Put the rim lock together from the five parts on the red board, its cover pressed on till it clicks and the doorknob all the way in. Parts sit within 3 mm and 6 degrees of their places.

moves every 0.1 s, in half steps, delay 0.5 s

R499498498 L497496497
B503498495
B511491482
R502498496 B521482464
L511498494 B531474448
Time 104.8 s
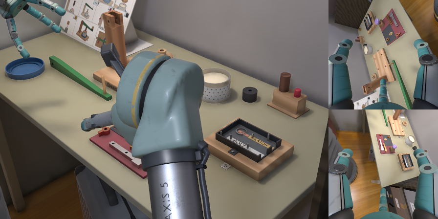C534 R487595389484565575598506517142t500418647i571541647m429541647e496603292 L419610515572566476438544435142t500582647i571459647m429459647e321549492

B537468436
B540465431
B539465431
B535469438
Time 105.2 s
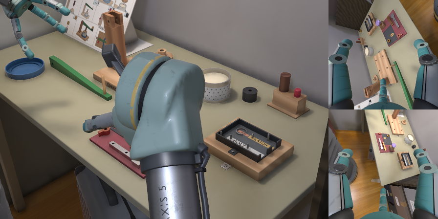C534 R491594383488565575599505512142t500418647i571541647m429541647e497603285 L429610513571565472435544438142t500582647i571459647m429459647e332549494

B528475450
B519484467
B509493485
hold
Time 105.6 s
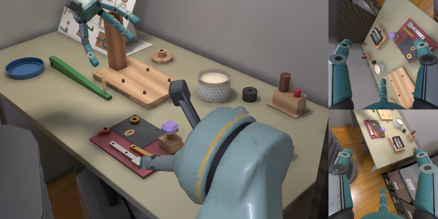C534 R516596355501565576600507493142t500418647i571541647m429541647e501603259 L479611494563566460424543451142t500582647i571459647m429459647e377549495

hold
hold
hold
hold
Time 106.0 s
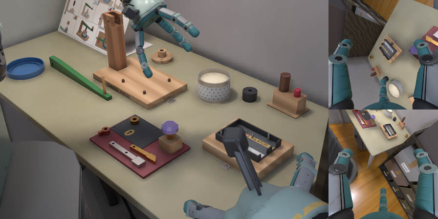C534 R525595337509564576598506483142t500418647i571541647m429541647e500602244 L503610479559566454420543459142t500582647i571459647m429459647e401549491

hold
hold
hold
hold
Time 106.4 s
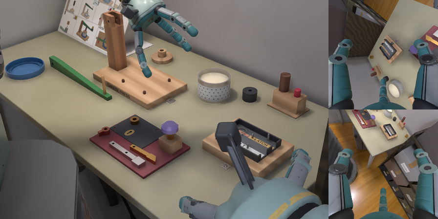C534 R523595340509565576598506483142t500418647i571541647m429541647e500603244 L501610481560565453420544459142t500582647i571459647m429459647e401549492

R499498498
hold
hold
hold
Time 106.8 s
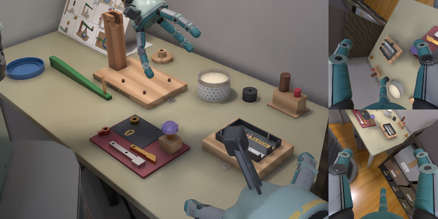C534 R524595339509565576598506483142t500418647i571541647m429541647e500603244 L501610481559566453420543459142t500582647i571459647m429459647e401549492

L497498497
hold
hold
hold
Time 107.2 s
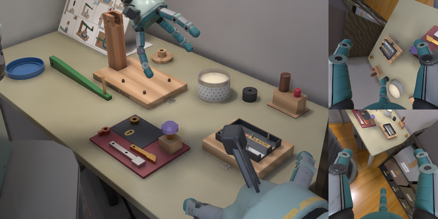C534 R524595339509565576598506483142t500418647i571541647m429541647e500603244 L501610481559566453420543459142t500582647i571459647m429459647e401549492

hold
L497494497
L496494495
hold
L496494495
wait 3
L492504496503502500500t500493500i494503500m506503500
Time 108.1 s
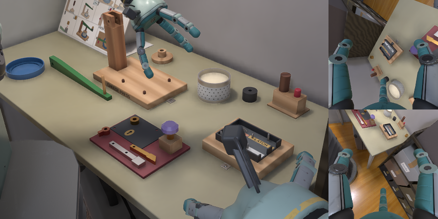C534 R524595339509565576598506483142t500418647i571541647m429541647e500603244 L501610480559566453420543459142t500582647i571459647m429459647e401549492

L488510495506504501500t500488500i489506500m511506500
L482518494510506502500t500489500i490506500m510506500
L478522492513508503500t500491500i491506500m509506500
L474528493515510503500t500494500i491506500m509506500
L469532494517510502500t500495500i490506500m510506500
L465536495520512502500t500495500i490505500m510505500
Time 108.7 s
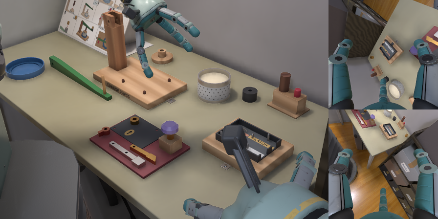C534 R524595339509565576598506483142t500418647i571541647m429541647e500603244 L501610480559566453420544459141t500578647i568461647m432461647e401548492

L462538495524514504500t500493500i490505500m510505500
L459542495525516505500t500492500i490505500m510505500
L456544497526518507500t500492500i490506500m510506500
L455544499526520507500t500492500i490506500m510506500
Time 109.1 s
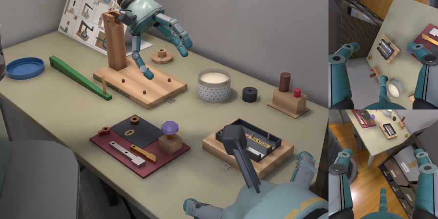C534 R524595339509565576598506483142t500418647i571541647m429541647e500603244 L498614479556569455418545465113t500566647i555468647m445468647e400547491

L454542502528520505500t500492500i490506500m510506500
L453542500526522507500t500491500i489506500m511506500
L454540502526522507500t500491500i489506500m511506500
L453540503526524507500t500488500i489506500m511507500
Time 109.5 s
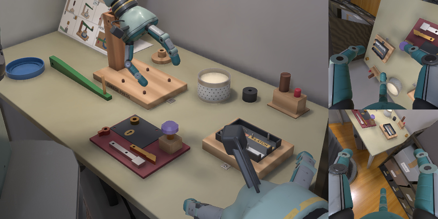C534 R524595339509565576598506483142t500418647i571541647m429541647e500603244 L493621479552575460415547477090t500558647i544475647m456475647e400545490

L451540504528524508500t500488500i489506500m511506500
L451540504526524509500t500487500i495503500m505503500
L451538507526524509500t500487499i495503499m504503499
L451538507526524509500t500490499i499501499m502501499e517486496
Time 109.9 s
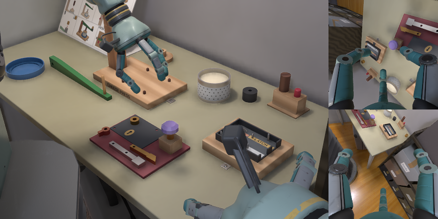C534 R524595339509565576598506483142t500418647i571541647m429541647e500603244 L486628480546582465412546493065t500548647i532481647m468481647e400542489

L451538507525526511500t500492497i487508495m513507495e520486496
L452538508525526511500t500498500i499501500m501501500
L451538510523526512500t500494498i493504497m507504497
L452538511523526512500t500483493i483510489m517510489
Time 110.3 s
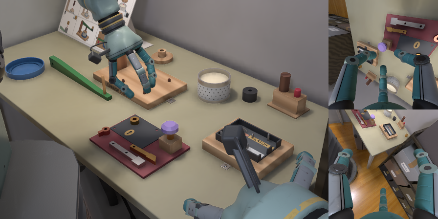C534 R524595339509565576598506483142t500418647i571541647m429541647e500603244 L479635481538588472410542510040t500533647i522487647m478487647e402538488

L452538511523526512500t500500501i501499501m499499501
L453538513522526513500t500495498i494504497m506504497
L455538514522528513500t500508505i513492507m487492507
L455538514522528513500
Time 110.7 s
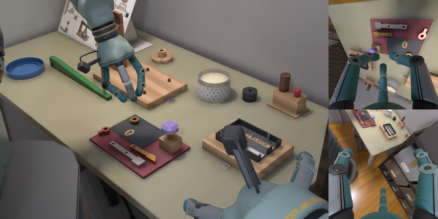C534 R524595339509565576598506483142t500418647i571541647m429541647e500603244 L471641482530593479410535527024t500525645i515491645m485491645e405536487

L456538513520526515500t500505503i510494504m490494504
L457538515519524513500
L462536514516524513500t500501500e562502500
L467534514515522511500e558506501
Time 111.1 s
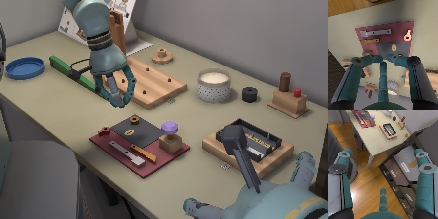C534 R524595339509565576598506483142t500418647i571541647m429541647e500603244 L464647484522597487413525542010t500517644i509495642m491495642e410534487

L472530513512520511500e552510501
L476528512510516509500e541514502
L481524511509512508500e524518506
L485522507507508505500e505522512
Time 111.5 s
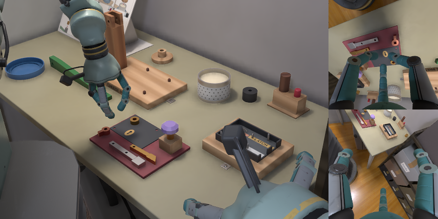C534 R524595339509565576598506483142t500418647i571541647m429541647e500603244 L458654487513599494418514556029t500522647i519489646m481489646e420532486

L490518503e493524514
L494514502e492522512
L497510500e494518508
Le497512505
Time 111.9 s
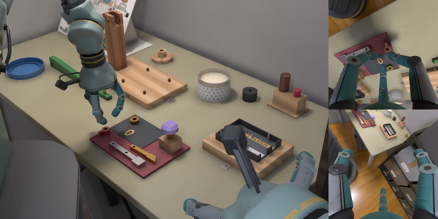C534 R524595339509565576598506483142t500418647i571541647m429541647e500603244 L453659489507600499424506565029t500522646i520489646m480489646e426534487

hold
hold
L497498497
hold
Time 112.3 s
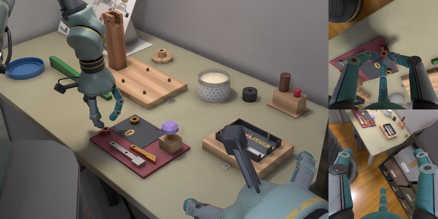C534 R524595339509565576598506483142t500418647i571541647m429541647e500603244 L452662490505600501425503567029t500522646i520489646m480489646e425537488

hold
hold
hold
hold
hold
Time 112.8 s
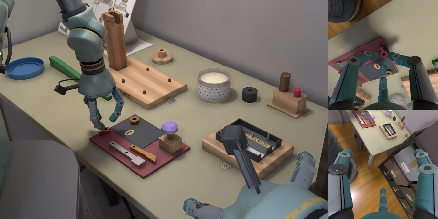C534 R524595339509565576598506483142t500418647i571541647m429541647e500603244 L452663490505600501425503567029t500522646i520489646m480489646e424538489

L499508498
L500518500e492528512
L500530500e484542518
L500534500e478548521
L500530500500502500500e481544518
L500524500
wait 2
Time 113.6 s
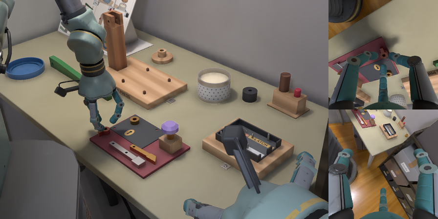C534 R524595339509565576598506483142t500418647i571541647m429541647e500603244 L452665490505600501425503567029t500522646i520489646m480489646e423541490

hold
hold
Lt500496500i497502500m503502500
Lt500495500i496502500m504502500
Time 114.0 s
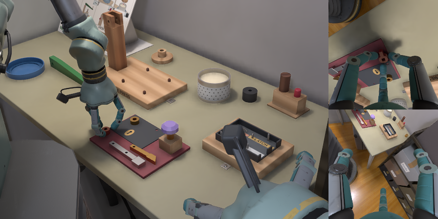C534 R524595339509565576598506483142t500418647i571541647m429541647e500603244 L452670491505600501426503567029t500522646i520489646m480489646e421546492

Li496502500m504502500
Lt500495500i496502500m504502500
Lt500495500i496502500m504502500
Lt500501500i498501500m500501500
Lt500497498i495503497m505504497
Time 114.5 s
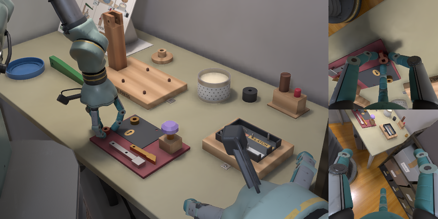C534 R524595339509565576598506483142t500418647i571541647m429541647e500603244 L452670491505600501426503567027t500521646i519489647m481489647e421547492

Lt500493496i490506494m510507494
Lt500488494i487508492m514508492
Lt500489495m514507493
hold
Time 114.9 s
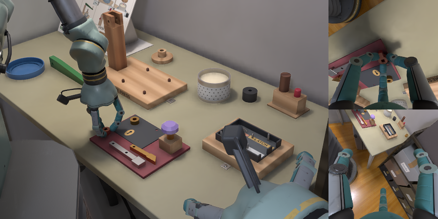C534 R524595339509565576598506483142t500418647i571541647m429541647e500603244 L452670491505600501426503567019t500516647i515491647m484491647e421547492

hold
Le491506502
Le475514505
Le460524508
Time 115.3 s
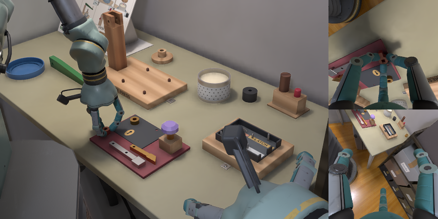C534 R524595339509565576598506483142t500418647i571541647m429541647e500603244 L452670491505600501426503567017t500516646i514492646m485492646e421547492

Le448530509
Le450532508
Le450534508
Le458534506
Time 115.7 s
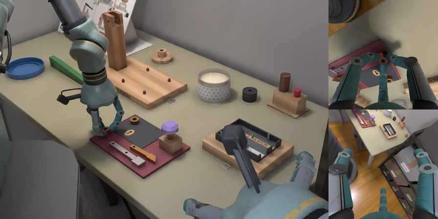C534 R524595339509565576598506483142t500418647i571541647m429541647e500603244 L452670491505600501426503567017t500516646i514492646m485492646e419547493

Le460534505
Le464532504
Le461532504
Le466532503
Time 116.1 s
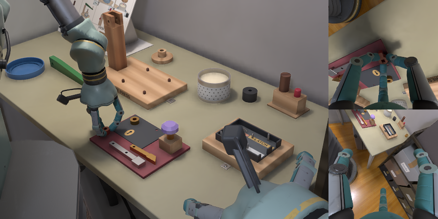C534 R524595339509565576598506483142t500418647i571541647m429541647e500603244 L452670491505600501426503567017t500516646i514492646m485492646e412551494

Le473532502
Le473530502
Le477530501
Le474532500
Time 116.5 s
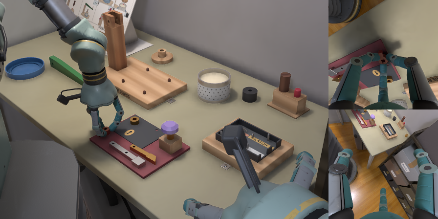C534 R524595339509565576598506483142t500418647i571541647m429541647e500603244 L452670491505600501426503567017t500516646i514492646m485492646e406556494

hold
R497498497 Le479528499
Le482524500
Le479528499
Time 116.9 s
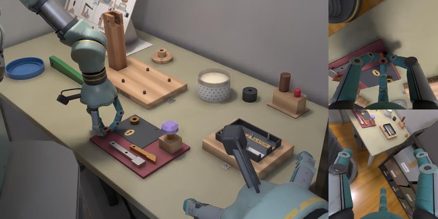C534 R524595339509565576598506483142t500418647i571541647m429541647e500603244 L452670491505600501426503567017t500516646i514492646m485492646e401560494

L499492498
L500478497500506500500e482512497
L505462496501516502500
L523448494501538502500
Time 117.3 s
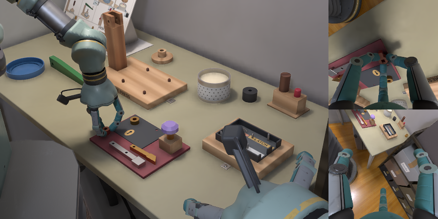C534 R524595339509565576598506483142t500418647i571541647m429541647e500603244 L452670491505600501426503567017t500516646i514492646m485492646e398563494

L542442491504562502500
L562446490504582502500
L574454488505594503500
L576462489505600503500
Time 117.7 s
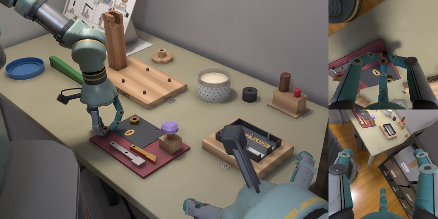C534 R524595339509565576598506483142t500418647i571541647m429541647e500603244 L453669491505600501427503568017t500516646i514492646m485492646e395565494

L575468487505604503500
L572474487504604502500
L571476488504604502500
L568478488504604502500
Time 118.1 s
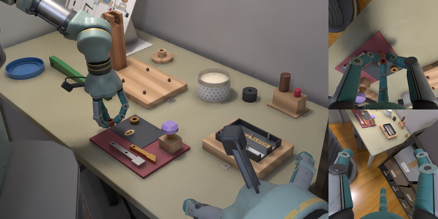C534 R524595339509565576598506483142t500418647i571541647m429541647e500603244 L459661490504600501451501587017t500516646i514492646m485492646e397566494

L566480489505604503500
L566482489505606503500
L565482490505606503500
L564484489505606503500
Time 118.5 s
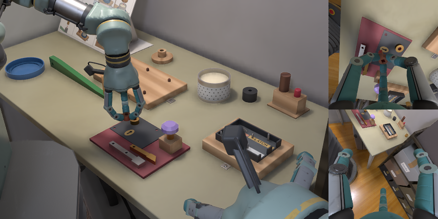C534 R524595339509565576598506483142t500418647i571541647m429541647e500603244 L470657488503600502501498600017t500516646i514492646m485492646e404572496

L562484490503604503500
L561484489503604503500e564532496
L561484489503604503500
L561484489504606505500
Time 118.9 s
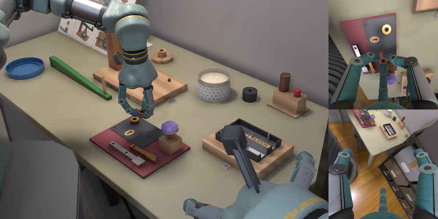C534 R524595339509565576598506483142t500418647i571541647m429541647e500603244 L481654487503600502553497585017t500516646i514492646m485492646e413579497

L561484489504606505500
L561486489504606505500
L562486490503606503500
L562488490503606503500
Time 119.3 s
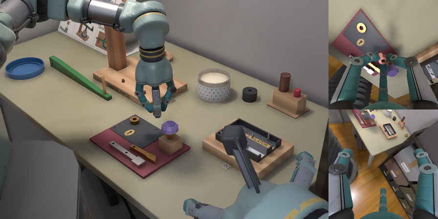C534 R524595339509565576598506483142t500418647i571541647m429541647e500603244 L490653486502600502589497546017t500516646i514492646m485492646e421584497

L562486490503604503500
L564488489502604506500
L564488489502604506500
L566490489502606506500
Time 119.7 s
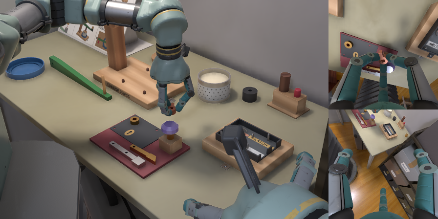C534 R524595339509565576598506483142t500418647i571541647m429541647e500603244 L500651485501600503600499493017t500516646i514492646m485492646e431587495

L566490489501606504500
L569492489501606504500
L571494488501606504500
L574498488501606504500
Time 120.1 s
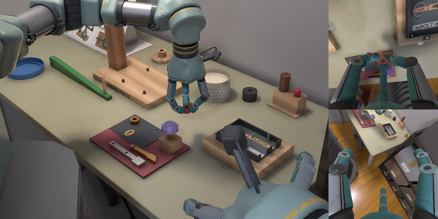C534 R524595339509565576598506483142t500418647i571541647m429541647e500603244 L509650483500600503582502442017t500516646i514492646m485492646e441588493

L575500487501604504500
L578508487501604504500
L578516487501602504500
L572530490501596504500
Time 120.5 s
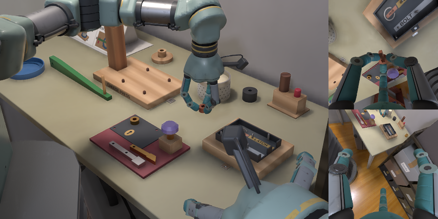C534 R524595339509565576598506483142t500418647i571541647m429541647e500603244 L520649482499600504540504408017t500516646i514492646m485492646e451587489

L559540490499584506500
L539544494500562503500
L520540496500538503500
L506526498500520500500
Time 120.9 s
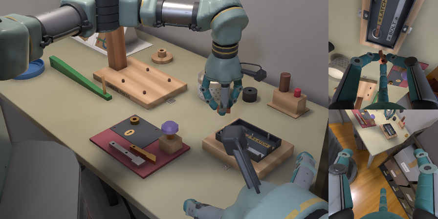C534 R524595339509565576598506483142t500418647i571541647m429541647e500603244 L531650481499600504487504401017t500516646i514492646m485492646e463585484

hold
hold
hold
hold
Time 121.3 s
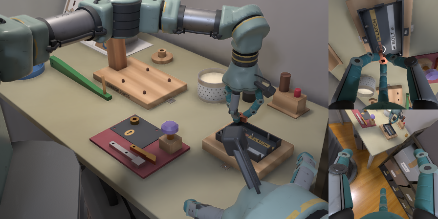C534 R524595339509565576598506483142t500418647i571541647m429541647e500603244 L540656479498600505448503415017t500516646i514492646m485492646e471587478

hold
hold
hold
L499500498498498501500
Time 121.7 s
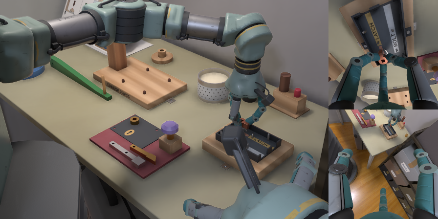C534 R524595339509565576598506483142t500418647i571541647m429541647e500603244 L541659479498600505443503418017t500516646i514492646m485492646e472588477

L500502500497498503500
L502508499497496503500
L502510499497498503500i488506494
L500512500
L498512501
L497512500
L496512498
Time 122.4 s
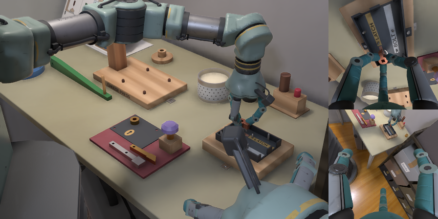C534 R524595339509565576598506483142t500418647i571541647m429541647e500603244 L541659479498600504443502418017t500516646i514492646m485492646e473589477

L497512497
L499512498
L499510498
hold
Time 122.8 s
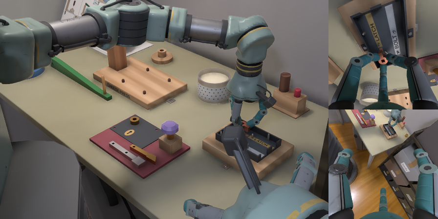C534 R524595339509565576598506483142t500418647i571541647m429541647e500603244 L541661480497600503444500417017t500516646i514492646m485492646e473590476

L497496500
hold
L497496500
hold
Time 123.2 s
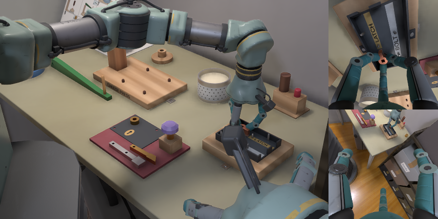C534 R524595339509565576598506483142t500418647i571541647m429541647e500603244 L541664480497600503444500417017t500516646i514492646m486492646e474591475

hold
hold
Lt500491496i489506495m511506494
Lt500496498i495503498m505503498
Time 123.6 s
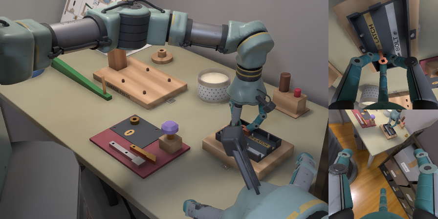C534 R524595339509565576598506483142t500418647i571541647m429541647e500603244 L541664479496600503444500417017t500516646i514492646m486492646e474591475

Lt500501500i501500500m499500500
Lt500502500i501499500m498499500
Lt500502500i502499500m498499500
Lm498499500
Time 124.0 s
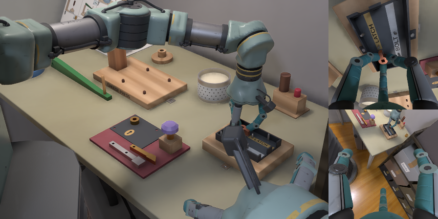C534 R524595339509565576598506483142t500418647i571541647m429541647e500603244 L541664479496600503444500417017t500516646i514492646m486492646e474591475

hold
hold
Lm497499501
Li500499499
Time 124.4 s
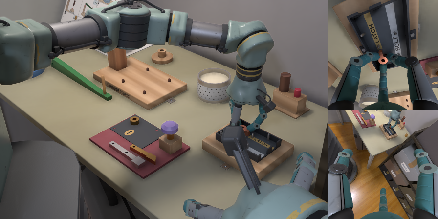C534 R524595339509565576598506483142t500418647i571541647m429541647e500603244 L541664479497600503444500417020t500518646i516491647m485491646e474591475

Li500498499m497498501
L497498503m496498501
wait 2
Lm496498502
Li500499501m495498502
hold
Lt500502500i502498501m493497502
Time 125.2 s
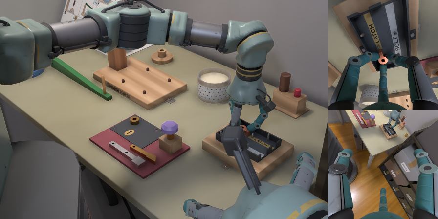C534 R524595339509565576598506483142t500418647i571541647m429541647e500603244 L541664479497600503444500417021t500519646i517491645m485491645e474591475

L496480501502500499500i502497501m493496502
L493454498i503497501m492496502
L476436496506502492500
L455430490512504483500i501500500m496498501
